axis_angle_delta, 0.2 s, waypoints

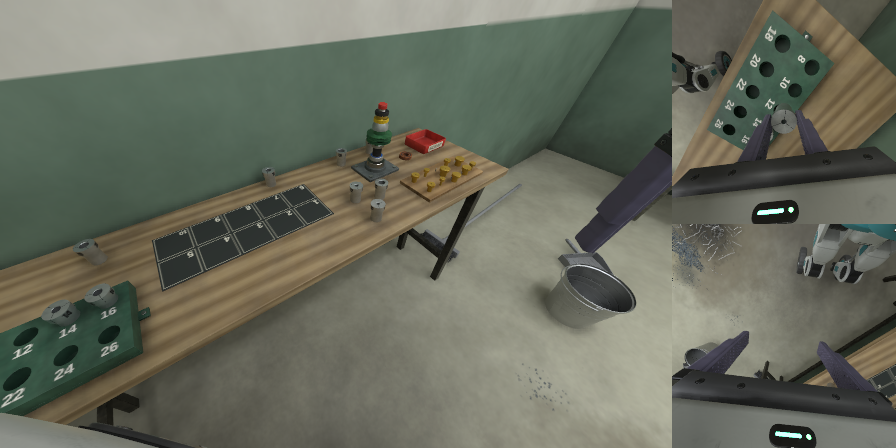R 399 -299 326, 0 0 -100, 0 100 0, 128. L 202 672 146, 0 -1 -100, 0 100 -1, 43. Base. Camera 150 17 537, 70 15 -70, 21 -98 0

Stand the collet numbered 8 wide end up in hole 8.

right position: 0.0 -0.1 0.0
left position: -3.2 4.0 0.2; rotation: 0.89 0.46 0.08 0.4; gripper: 3.3
